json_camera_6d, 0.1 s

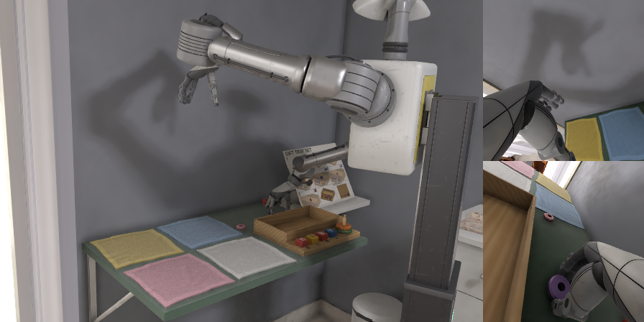R 166 233 1994, -5 98 21, -98 0 -19, 39, tips 14 22 134, 26 78 136, 7 77 135, -11 44 63. L -135 -203 1537, -4 98 21, 87 14 -47, 104, tips 9 10 133, 25 -112 135, 6 -113 135, -11 -113 131. Base. Camera 669, 4 -98 -22
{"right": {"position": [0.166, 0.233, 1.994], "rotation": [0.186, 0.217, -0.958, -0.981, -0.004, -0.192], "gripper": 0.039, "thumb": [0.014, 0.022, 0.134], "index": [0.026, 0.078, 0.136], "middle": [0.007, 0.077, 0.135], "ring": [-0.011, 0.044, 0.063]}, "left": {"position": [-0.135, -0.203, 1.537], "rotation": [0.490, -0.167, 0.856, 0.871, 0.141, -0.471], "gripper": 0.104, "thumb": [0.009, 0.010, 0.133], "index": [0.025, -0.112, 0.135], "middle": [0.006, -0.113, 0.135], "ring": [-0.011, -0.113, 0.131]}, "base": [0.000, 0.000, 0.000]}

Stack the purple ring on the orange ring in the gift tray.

{"right": {"position": [0.167, 0.228, 1.993], "rotation": [0.186, 0.218, -0.958, -0.982, -0.002, -0.191], "gripper": 0.025, "thumb": [0.015, 0.042, 0.130], "index": [0.024, 0.066, 0.134], "middle": [0.007, 0.068, 0.132], "ring": [-0.011, 0.045, 0.062]}, "left": {"position": [-0.135, -0.204, 1.537], "rotation": [0.490, -0.168, 0.855, 0.871, 0.141, -0.471], "gripper": 0.104, "thumb": [0.009, 0.010, 0.133], "index": [0.025, -0.112, 0.135], "middle": [0.006, -0.113, 0.135], "ring": [-0.011, -0.113, 0.131]}, "base": [0.000, 0.000, 0.000]}
